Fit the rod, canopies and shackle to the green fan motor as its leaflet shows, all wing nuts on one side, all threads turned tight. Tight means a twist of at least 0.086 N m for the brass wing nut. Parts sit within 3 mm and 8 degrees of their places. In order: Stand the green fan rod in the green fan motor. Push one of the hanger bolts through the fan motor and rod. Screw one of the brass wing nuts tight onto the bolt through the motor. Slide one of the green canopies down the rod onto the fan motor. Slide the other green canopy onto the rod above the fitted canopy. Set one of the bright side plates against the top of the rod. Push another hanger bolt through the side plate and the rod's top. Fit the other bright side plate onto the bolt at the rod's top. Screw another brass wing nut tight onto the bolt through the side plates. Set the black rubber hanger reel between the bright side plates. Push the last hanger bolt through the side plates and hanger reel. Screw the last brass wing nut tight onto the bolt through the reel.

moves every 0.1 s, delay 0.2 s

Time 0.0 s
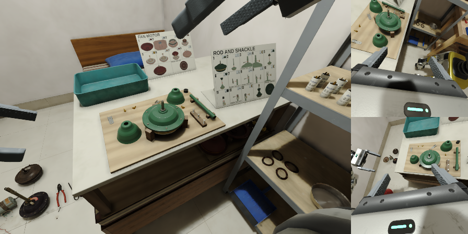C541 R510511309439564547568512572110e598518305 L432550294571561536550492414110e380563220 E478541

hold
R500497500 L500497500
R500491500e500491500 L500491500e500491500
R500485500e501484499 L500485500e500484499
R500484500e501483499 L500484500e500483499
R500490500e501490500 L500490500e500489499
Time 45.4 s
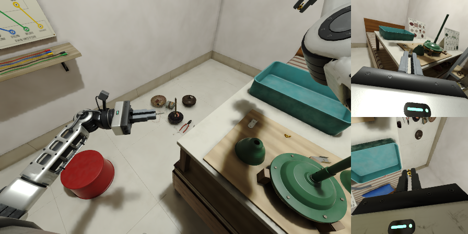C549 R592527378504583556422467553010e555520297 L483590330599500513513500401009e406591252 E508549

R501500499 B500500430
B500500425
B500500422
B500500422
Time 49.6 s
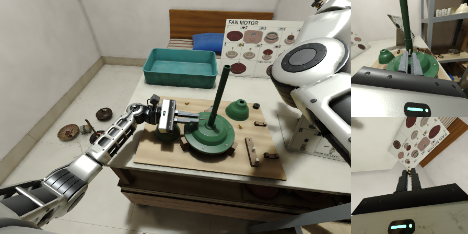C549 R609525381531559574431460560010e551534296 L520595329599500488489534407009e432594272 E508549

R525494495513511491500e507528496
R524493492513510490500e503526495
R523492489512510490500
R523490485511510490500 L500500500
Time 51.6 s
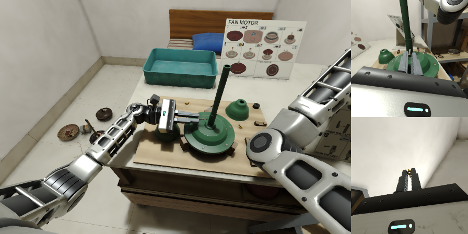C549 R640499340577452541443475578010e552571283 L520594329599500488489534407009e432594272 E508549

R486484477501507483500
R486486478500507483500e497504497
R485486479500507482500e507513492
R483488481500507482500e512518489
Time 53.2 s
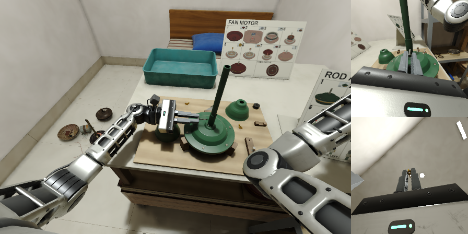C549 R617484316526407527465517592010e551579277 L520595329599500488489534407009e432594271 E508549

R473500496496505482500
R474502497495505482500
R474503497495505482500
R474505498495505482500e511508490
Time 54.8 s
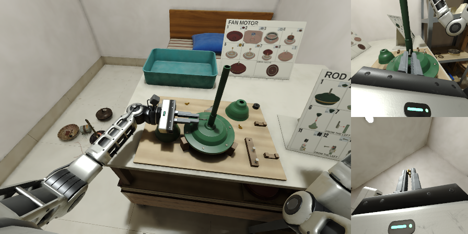C549 R577499316449435556527549583010e573592256 L520595329599500488489534407009e432594271 E508549

R488524504493503483500
R490524504493503483500
R491525503492503483500
R493525502492503483500
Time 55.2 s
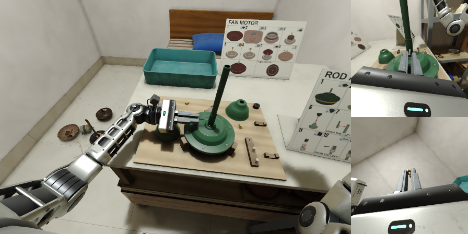C549 R571509318438455564543548576010e579593251 L520595329599500488489534407009e432594271 E508549

R495526502492503483500
R496527502493503483500e515496489
R498528501492503483500e514496490
R500528500492503483500
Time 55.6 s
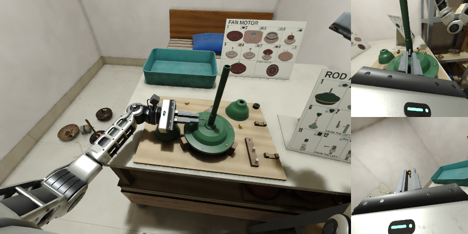C549 R568520319433480571559544568010e587591245 L520595329599500488489534407009e432594272 E508549

R502528500492502483500
R503528499492502483500
R505528498491503484500
R507529498491503484500
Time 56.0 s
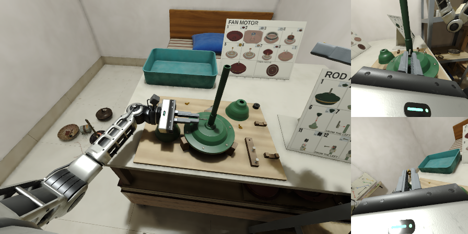C549 R568532320434505575571535561010e594589240 L520595329599500488489534407009e432594272 E508549

R508530498491502484500
R508529497492502483500
R508529497492502483500
R508529497491502484500e511492492
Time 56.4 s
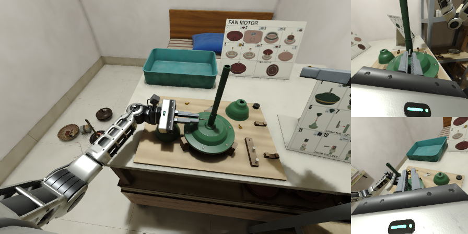C549 R571544319441530575581524554010e600586235 L520595329599500488489534407009e432594272 E508549

R509529497491503484500e510492493
R509529497491503483500e510492494
R509526497492502484500e510491494
R506516498495501490500e506495497
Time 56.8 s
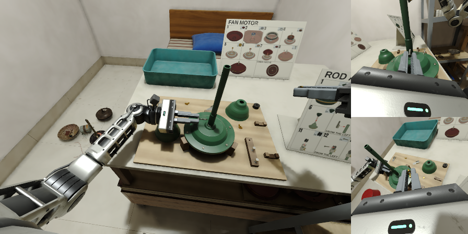C549 R575559317456555571587508548010e607581230 L520595329599500488489534407009e432594271 E508549

Re503498499
hold
hold
R487501501507496503500
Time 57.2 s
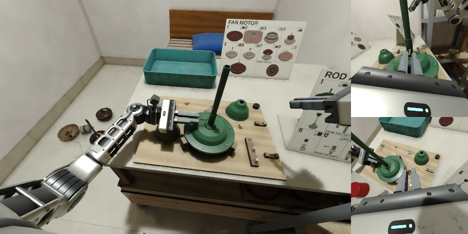C549 R577564317464565567588500547010e608579230 L520595329599500488489534407009e432594271 E508549

R474503502513493505500
R468504503515491506500
R468504503515491506500
R468504502516491507500
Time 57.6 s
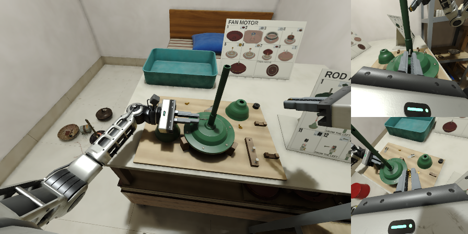C549 R571565317459557571586498551010e604584227 L520595329599500488489534407009e432594271 E508549

R469504501516491507500
R470504501515490506500
R470505502515490506500e473514491
R472506502514490506500e474512493
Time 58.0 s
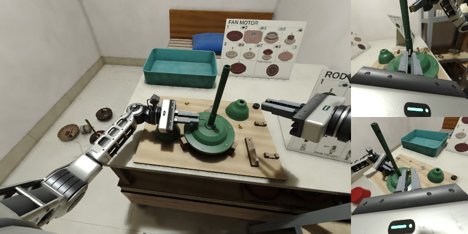C549 R556567318442532575577492563010e590594219 L520595329599500488489534407009e432594272 E508549

R474508502514489505500
R477511503513487504500
R480513504512486504500
R484515504510485503500
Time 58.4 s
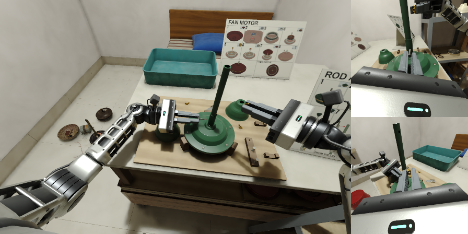C549 R546569319431514571569485571010e582598218 L520595329599500488489534407009e432594272 E508549

R488518504509484502500
R494521506508483501500
R499523507506482500500
R504525507504482498500
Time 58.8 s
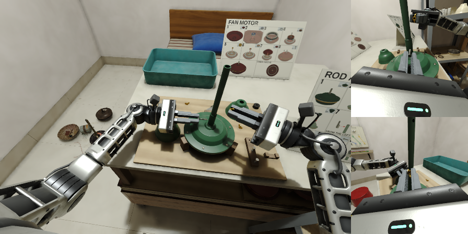C549 R538577321415499552551475583010e578599225 L520595329599500488489534407009e432594272 E508549

R507527507503482497500
R507527508503482497500
R504525508503483497500
R495518507502488498500
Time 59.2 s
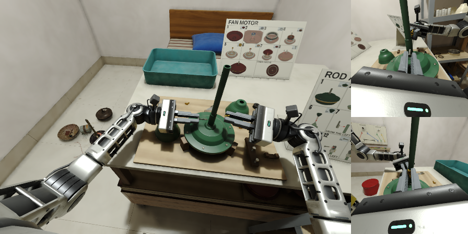C549 R539586324405498530529469591010e581596236 L520595329599500488489534407009e432594271 E508549

R487511505500493499500
R489505502500497499500
hold
hold
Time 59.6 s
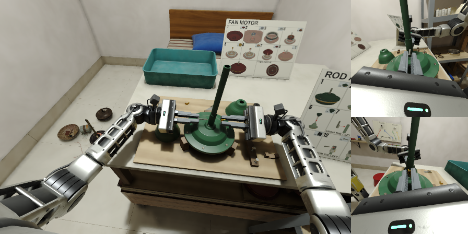C549 R538594327401499512511466593010e581592249 L520595329599500488489534407009e432594271 E508549

R500501500
L500500500500500501500
L500500500500498504500
L501500501501496507500
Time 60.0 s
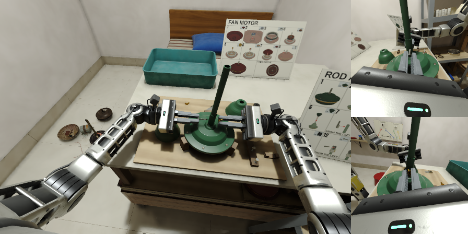C549 R537595327401500511510466593010e581592249 L520595329599500488489534407009e432594271 E508549

L501500500501497506500
L500500500
hold
hold
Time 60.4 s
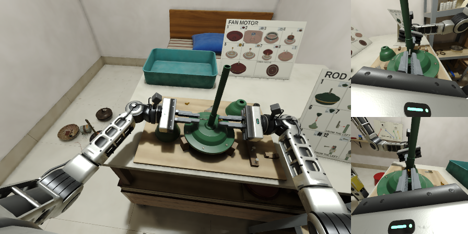C549 R537595327401500511510466593010e581592249 L520595329599508492490535407009e429594271 E508549

hold
L501500500
L502500500
L503500500
L503500500
L502500499
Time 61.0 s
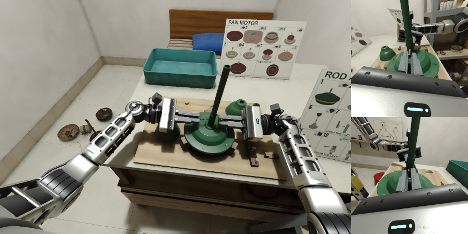C549 R537595327401500511510466593010e581593249 L521595329599508492490534407009e429594271 E508549

L502500499
L504500499
L506500500
L506500500
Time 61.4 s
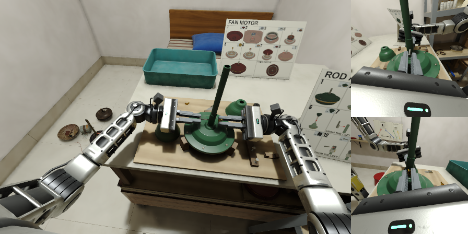C549 R537595327401500511510466593010e581592249 L522595329599508492490534407009e430594272 E508549

L506500499
L506500499
L506500499
L505500500
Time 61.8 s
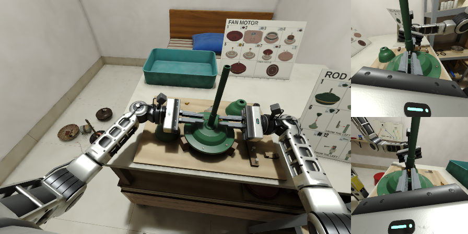C549 R537595327401500511510466593010e581592249 L524595328599508492490534407009e431594272 E508549

L505500499
L506500499
L506500499
hold
